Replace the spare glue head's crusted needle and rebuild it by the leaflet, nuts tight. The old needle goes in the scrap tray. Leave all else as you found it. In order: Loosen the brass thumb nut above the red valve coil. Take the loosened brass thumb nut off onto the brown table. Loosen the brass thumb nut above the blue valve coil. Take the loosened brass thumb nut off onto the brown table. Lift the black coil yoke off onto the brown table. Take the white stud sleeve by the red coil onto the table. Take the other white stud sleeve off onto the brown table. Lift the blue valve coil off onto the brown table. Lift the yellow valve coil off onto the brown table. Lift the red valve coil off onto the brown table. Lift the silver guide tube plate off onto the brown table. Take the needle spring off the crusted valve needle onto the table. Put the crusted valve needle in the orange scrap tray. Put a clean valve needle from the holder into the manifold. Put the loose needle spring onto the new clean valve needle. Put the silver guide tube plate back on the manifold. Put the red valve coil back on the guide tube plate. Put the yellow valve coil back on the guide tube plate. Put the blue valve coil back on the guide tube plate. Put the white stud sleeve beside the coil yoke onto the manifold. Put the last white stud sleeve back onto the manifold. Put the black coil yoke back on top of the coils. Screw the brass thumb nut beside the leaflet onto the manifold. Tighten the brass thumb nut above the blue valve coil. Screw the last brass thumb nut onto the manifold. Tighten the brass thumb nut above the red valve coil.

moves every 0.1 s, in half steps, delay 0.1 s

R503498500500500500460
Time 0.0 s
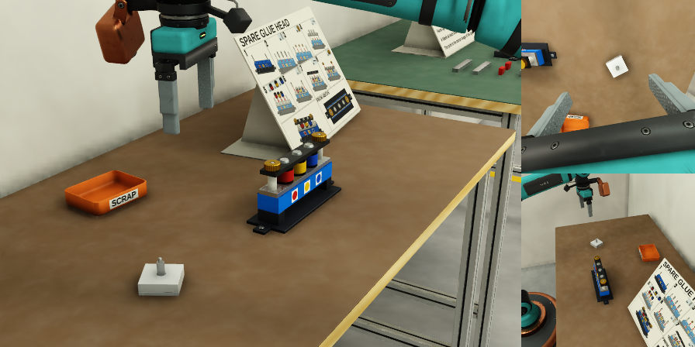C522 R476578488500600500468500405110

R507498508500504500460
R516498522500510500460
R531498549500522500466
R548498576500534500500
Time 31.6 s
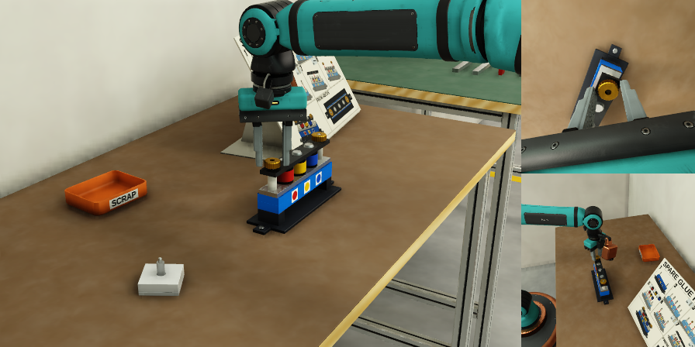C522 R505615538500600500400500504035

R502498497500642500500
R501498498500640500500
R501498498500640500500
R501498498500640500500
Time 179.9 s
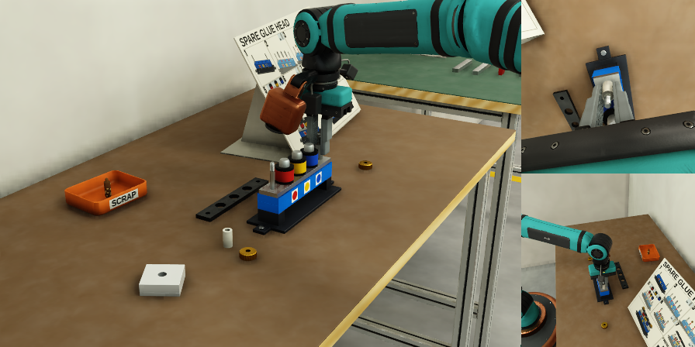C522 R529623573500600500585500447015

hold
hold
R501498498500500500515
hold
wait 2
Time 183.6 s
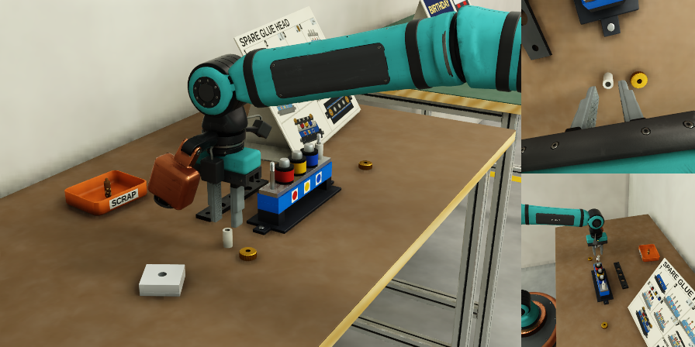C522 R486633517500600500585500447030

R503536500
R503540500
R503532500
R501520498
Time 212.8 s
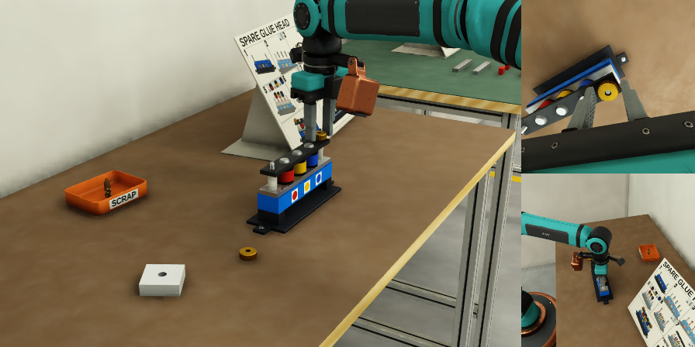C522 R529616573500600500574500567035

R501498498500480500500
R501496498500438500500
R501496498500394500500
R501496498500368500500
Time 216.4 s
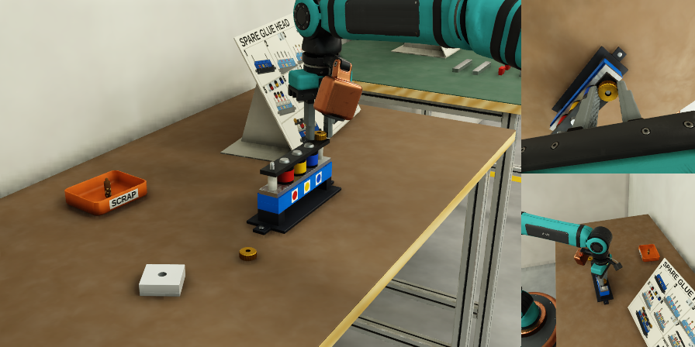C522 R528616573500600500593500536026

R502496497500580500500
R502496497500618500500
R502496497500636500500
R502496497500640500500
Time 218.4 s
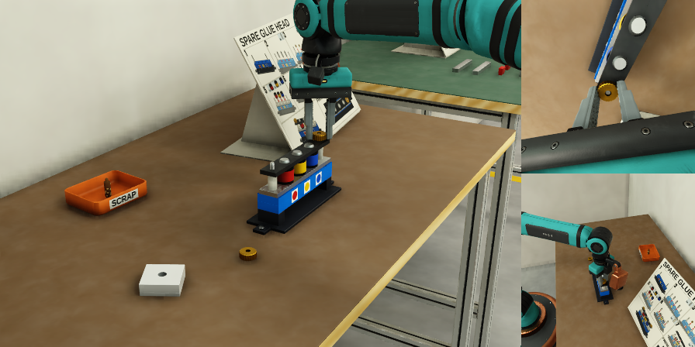C522 R528616573500600500400500505026

R501496498501642498500
R501496498501642498500
R501496498500640500500
R501496498500640500500
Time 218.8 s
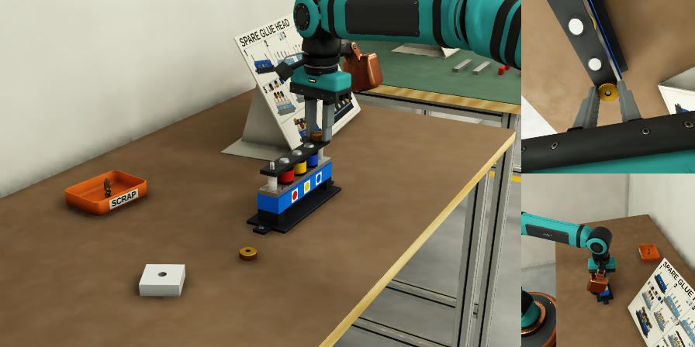C522 R528616573500600500443500582026

R501496498500640500500
R501496498500640500500
R501496498500640500500
R502496497500640500500
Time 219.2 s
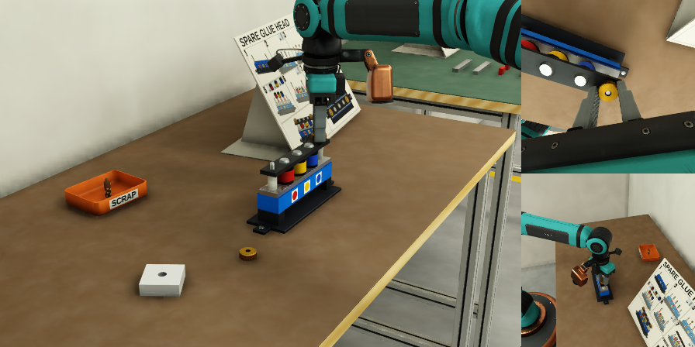C522 R528616573500600500510500600026

R502496497500620500500
R502496497500578500500
hold
hold
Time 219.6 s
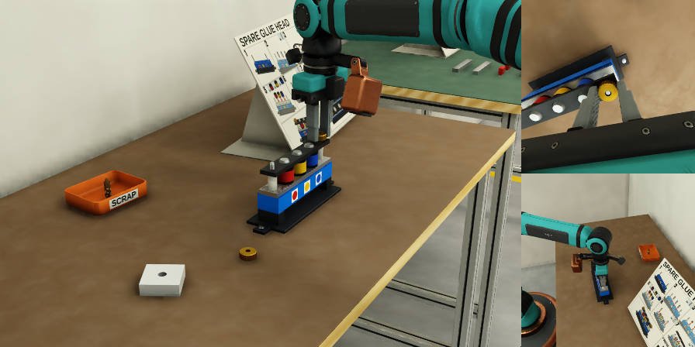C522 R528616573500600500573500568026

hold
hold
R502496497500500500510
R502496497500500500508
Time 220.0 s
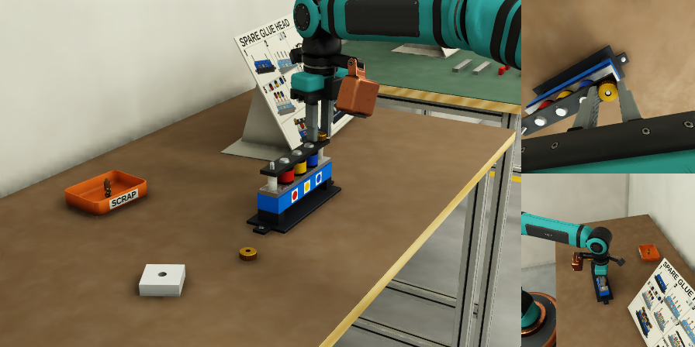C522 R528616573500600500575500567028

hold
hold
R501498498500478500500
R501498498500436500500
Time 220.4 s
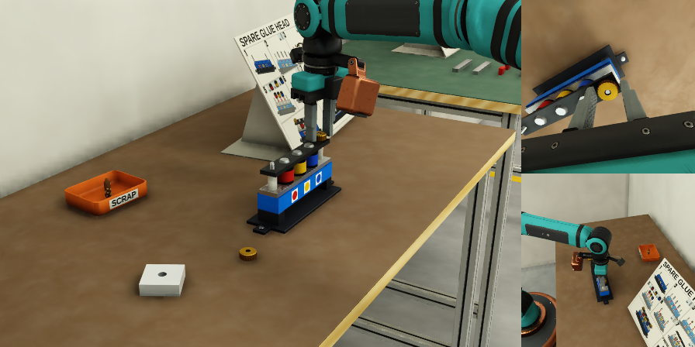C522 R529616573500600500573500568034

R501498498500394500500
R500498497500368500500
R500498497500360500500
R500498497500358500500
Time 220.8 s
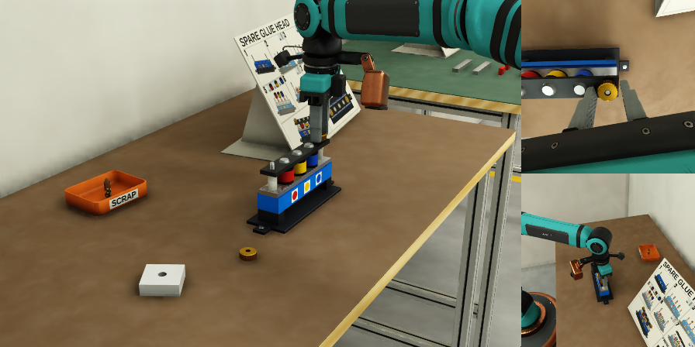C522 R528616573500600500517500599034

R501498498500358500500
R502496497502358501500
R502496497502358501500
R502496497502358501500
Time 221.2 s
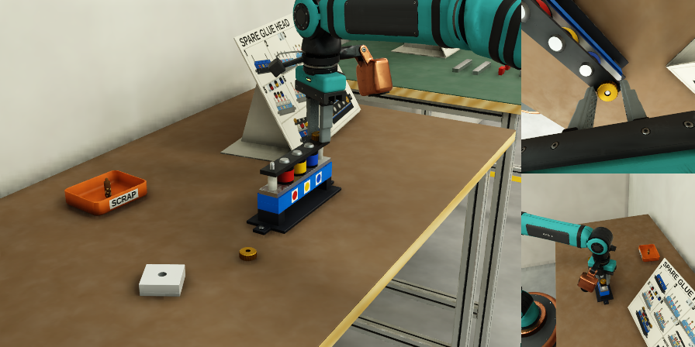C522 R528616573500600499440500580034

R501498498503358500500
R501498498502358501500
R502498497502358501500
R502496497500358500500
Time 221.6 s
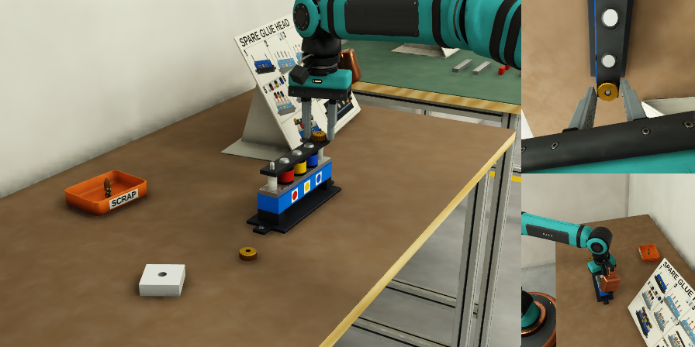C522 R528616574500600500402500520034

R502496497500358500500
R500496497500358500500
R500498497500358500500
R501498498502360501500
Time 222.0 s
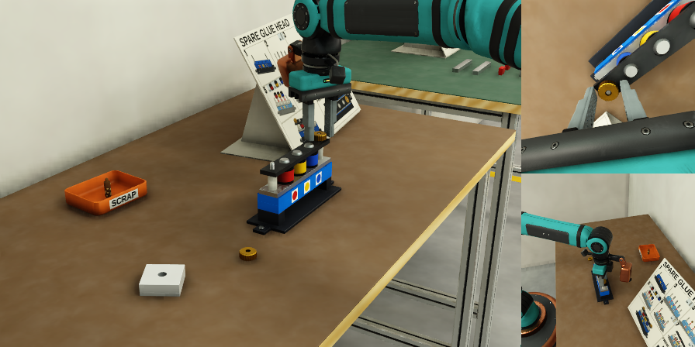C522 R528616573501600500424500435034

R501498498500360500500
R502498497499358502500
R501498498499358502500
R501498498499358502500
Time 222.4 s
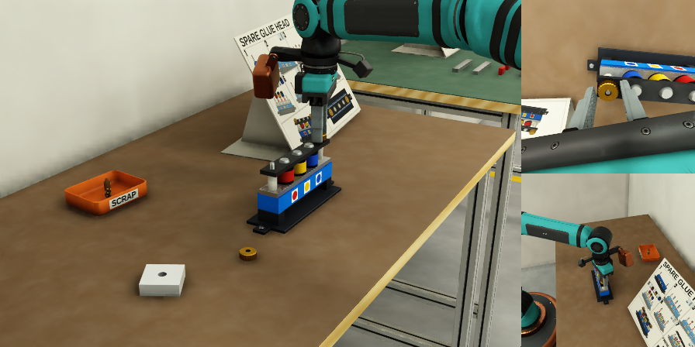C522 R528616573500600500496500400034

R501496498500358500500
R502496497500358500500
R502496497500358500500
R502498497500358500500
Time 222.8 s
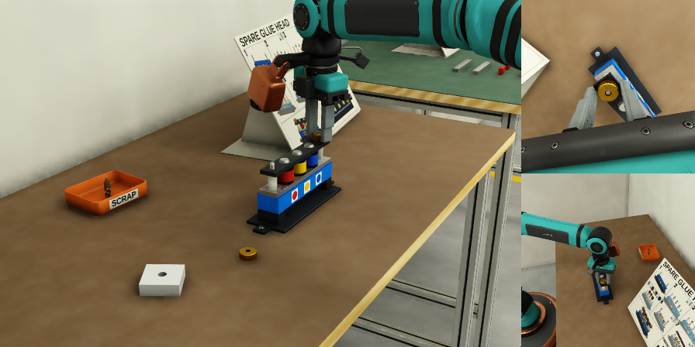C522 R529616573500600500570500428034

R501498498500358500500
R500498497500358500500
R500496497500362500500
R501496498500388500500
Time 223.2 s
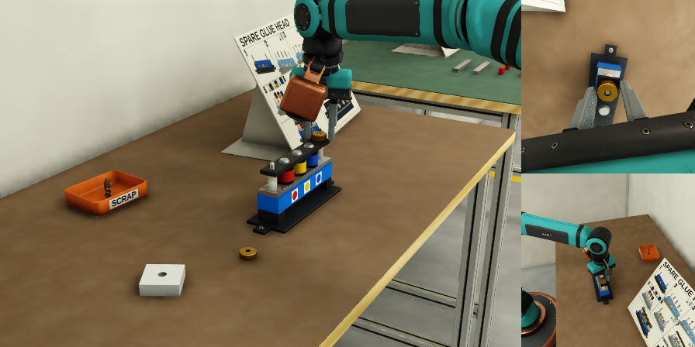C522 R529616573500600500600500501034

R501496498500422500465
R501498498500458500500
hold
hold
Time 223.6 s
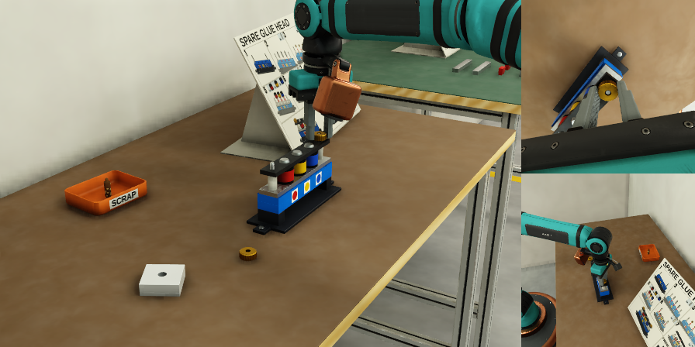C522 R528616573499600500593501535026

R501498498501504498500
R501498498501538498500
R501498498501580498500
R502498497500618500500
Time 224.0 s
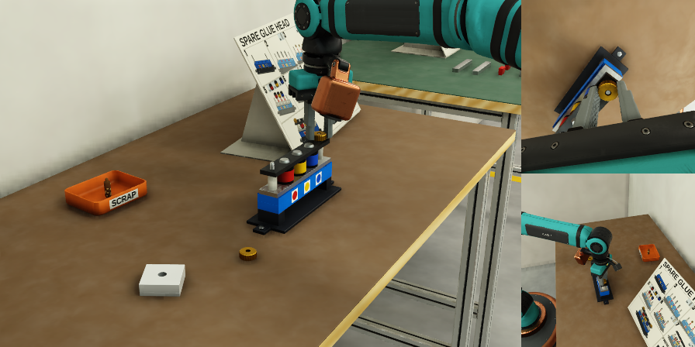C522 R528616573500600500596500527026

R502498497500634500500
R502498497500640500500
R501498498500640500500
R501498498500640500500
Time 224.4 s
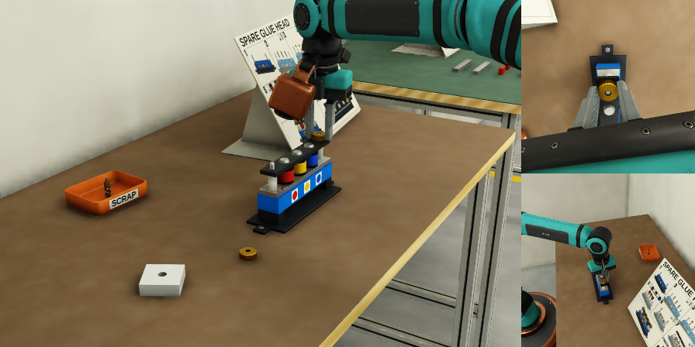C522 R528616573500600500589500454026

R501498498500640500500
R501498498500640500500
R501498498500640500500
R501498498500640500500
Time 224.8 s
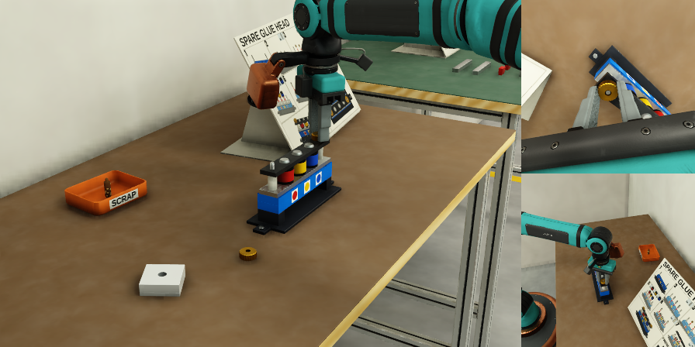C522 R528616573500600500528500404026

R501498498500640500500
R501498498500640500500
R501498498500640500500
R501498498500640500500
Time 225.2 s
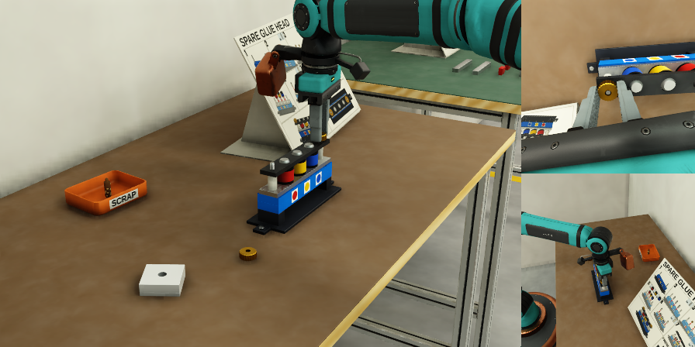C522 R528616573500600500442500418026

R501498498500640500500
R501498498500640500500
R501498498500640500500
R501498498500640500500
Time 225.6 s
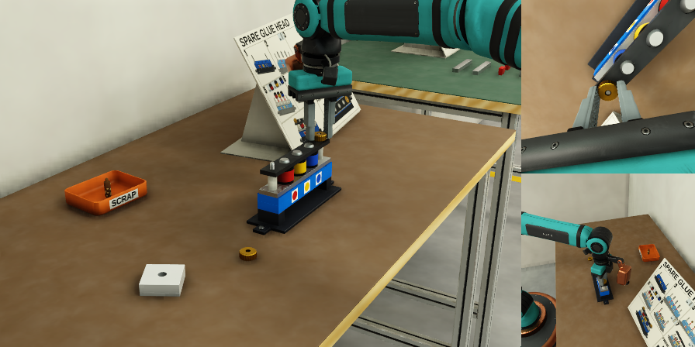C522 R528616573500600500401500485026

R501498498500640500500
R501498498500640500500
R501498498500640500500
R501498498500640500500
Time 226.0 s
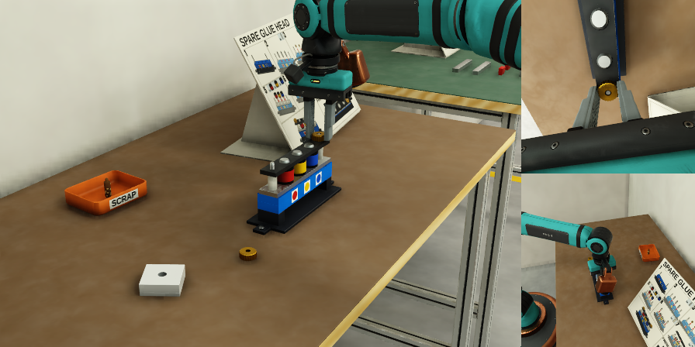C522 R528616573500600500415500553026

R501498498500640500500
R501498498500640500500
R501498498500640500500
R501498498500640500500
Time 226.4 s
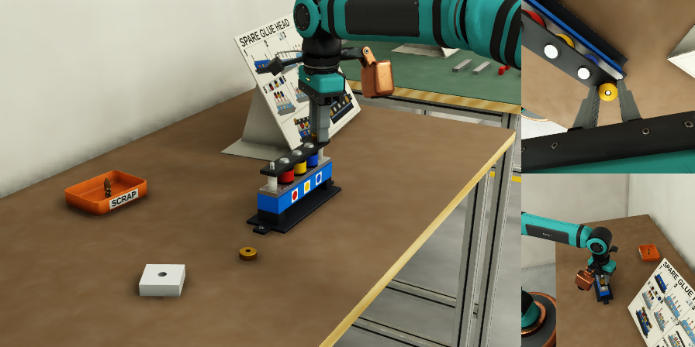C522 R528616573500600500489500599026

R501498498500640500500
R501498498500640500500
R501498498500620500500
R501498498500578500500
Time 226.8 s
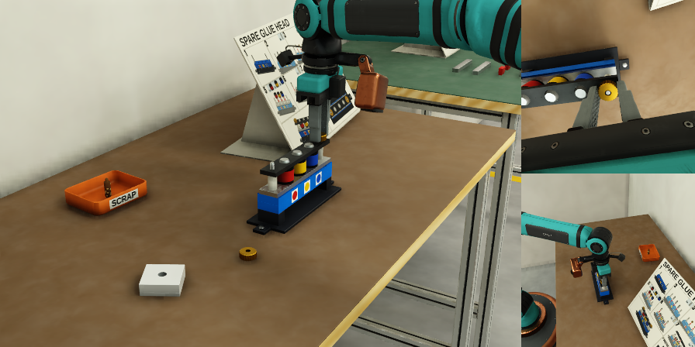C522 R528616573500600500563500578026

hold
R501498498500510500500
hold
hold
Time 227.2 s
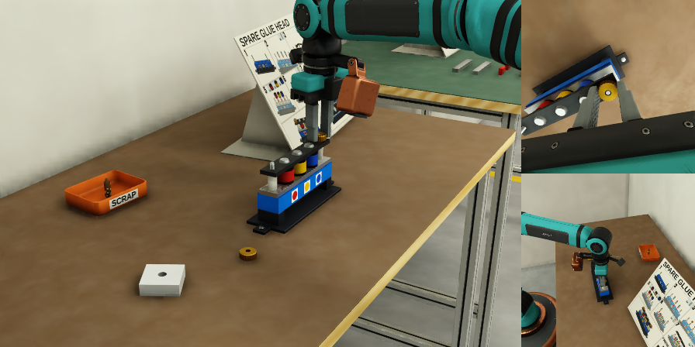C522 R528616573500600500574500567026

R502498497500500500510
R502498497500500500508
hold
hold
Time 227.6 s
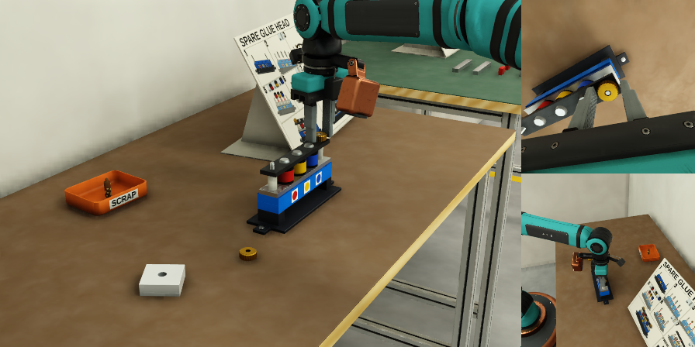C522 R529616573500600500574500567034

R501496498500496500500
R501498498500460500500
R501498498500416500500
R500498497500378500500
R500496497500362500500
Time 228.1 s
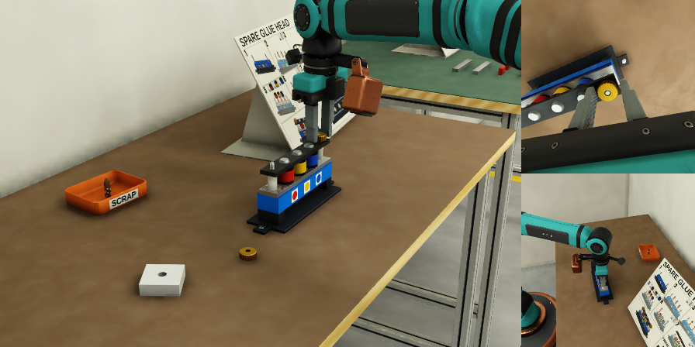C522 R529616573500600500554500584034

R500496497500358500500
R502498497502358501500
R502498497502358501500
R502498497502358501500
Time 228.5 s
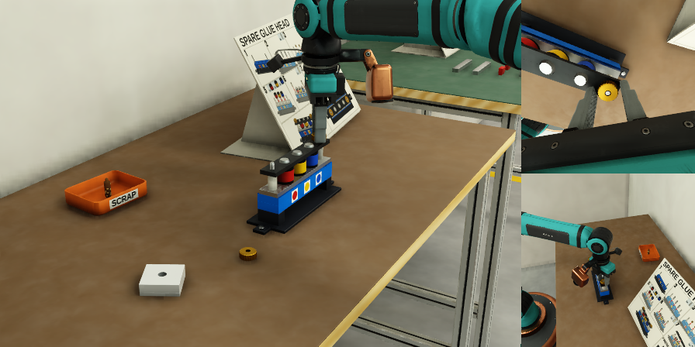C522 R528616573500600499476501597034

R501496498503358500500
R501496498501358498500
R501496498500358500500
R502498497500358500500
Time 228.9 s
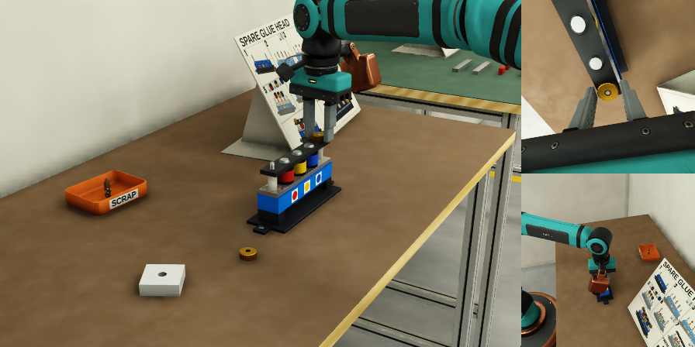C522 R529616574500600500413500549034

R502498497502358501500
R501498496502358501500
R501496496502358501500
R501498498500358500500
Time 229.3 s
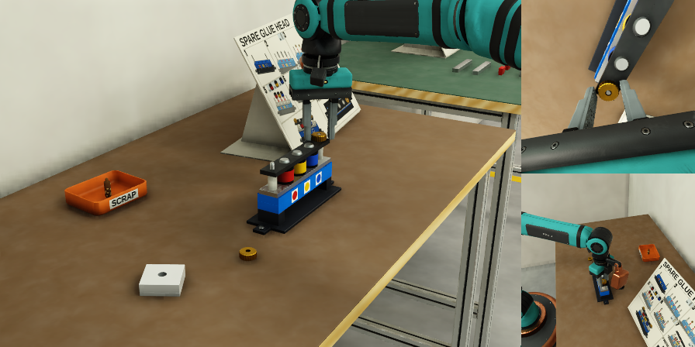C522 R529616573500600500402500480034

R501498498500358500500
R501498498500358500500
R501496498499358502500
R501496498499358502500
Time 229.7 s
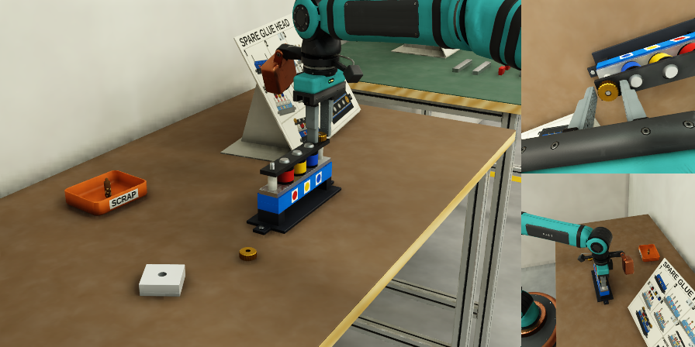C522 R528616573500600500456501410034

R501496498500360500500
R501498498500360500500
R502498497500358500500
R502498497500358500500
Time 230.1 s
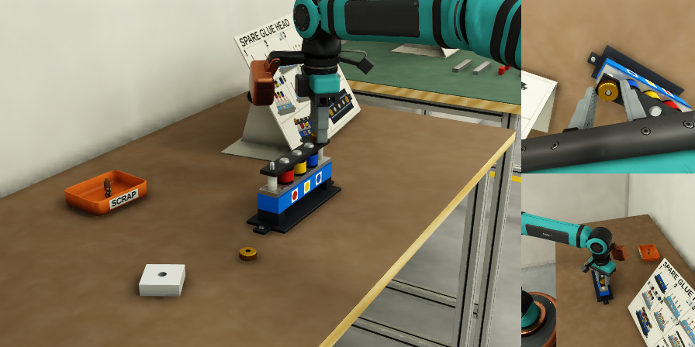C522 R528616573500600500535500406034

R501498498500358500500
R500496497500358500500
R500496497498358499500
R501496498498358499500
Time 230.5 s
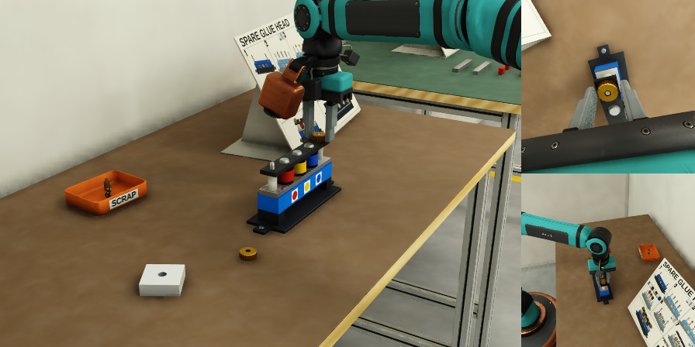C522 R528616573500600500592500462034

R501498498500372500500
R501498498500404500500
R502498497500442500466
R502498497501472498500
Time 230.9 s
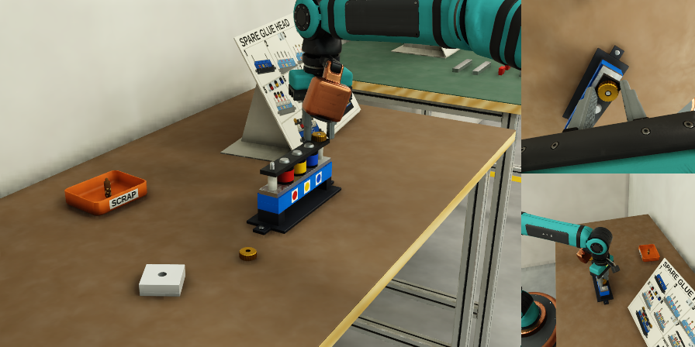C522 R528616573500600500596500529034

hold
hold
R502498497500518500500
R502498497500558500500
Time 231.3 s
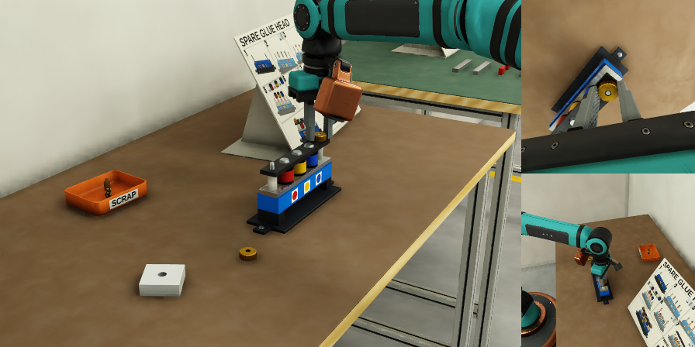C522 R528616573500600500593500536026

R502498497500600500500
R502498497500628500500
R502498497500638500500
R501498498500642500500
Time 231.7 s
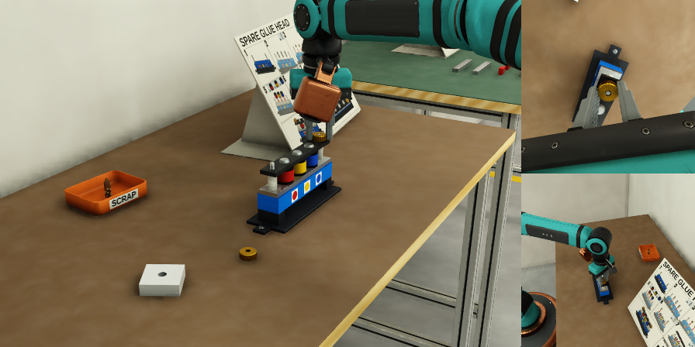C522 R528616573500600500599500484026

R501498498500642500500
R501498498500642500500
R501498498500640500500
R501496498500640500500
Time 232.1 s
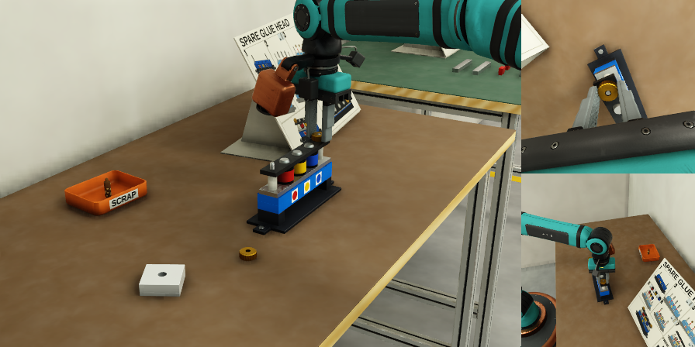C522 R528616573500600500564500423026

R501496498500640500500
R501496498500640500500
R501496498500640500500
R501496498500638500500
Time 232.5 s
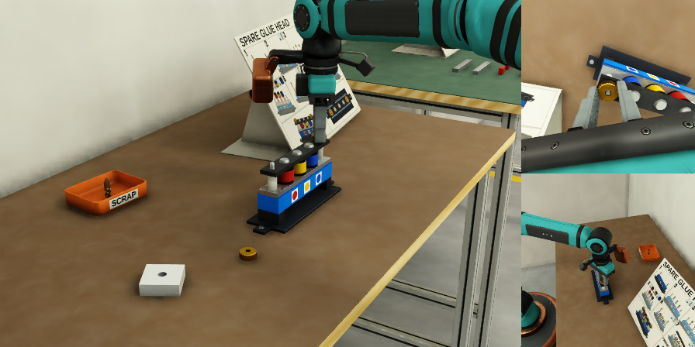C522 R529616573500600500479500402026

R501496498500634500500
R502496497501626498500
R502496497501616498500
R502498497501586498500
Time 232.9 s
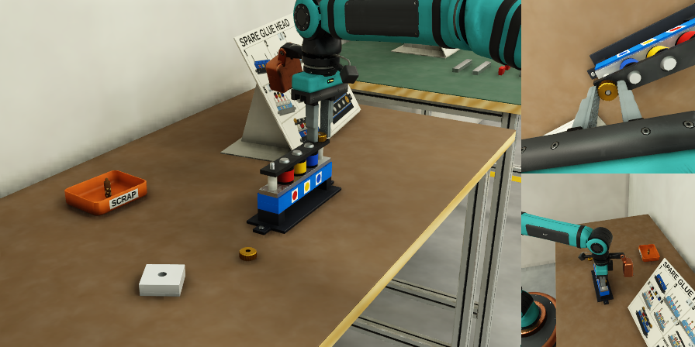C522 R528616573500600499418499442027

R501498498500550500500
hold
hold
hold
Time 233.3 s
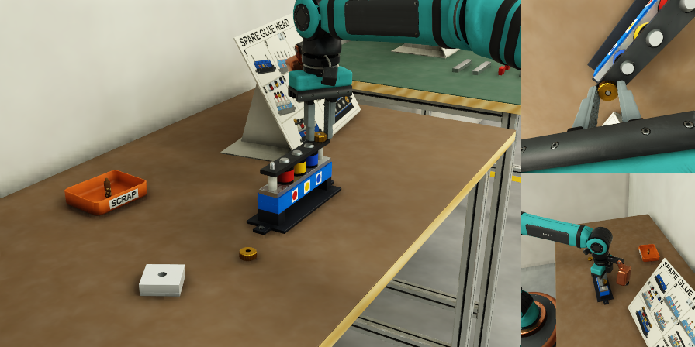C522 R528616573500600499405500467026

R501498498503504500510
R501498498503504500508
hold
R499482494500498500500
